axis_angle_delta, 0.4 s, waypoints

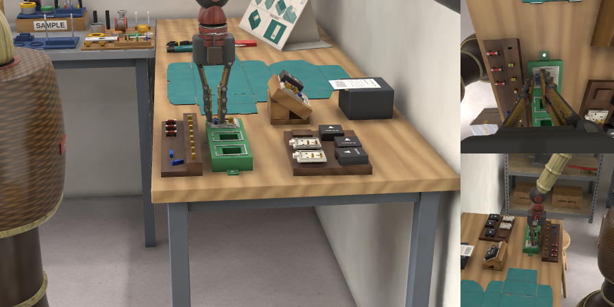R 531 101 57, 1 0 -100, 100 8 1, 13. Base. Camera 569 -1565 603, 0 93 -36, 100 0 -1

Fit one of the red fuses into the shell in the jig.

position: -0.1 0.0 1.1; rotation: -0.54 0.84 -0.02 0.1; gripper: 3.1
base: 0.0 0.0 0.0
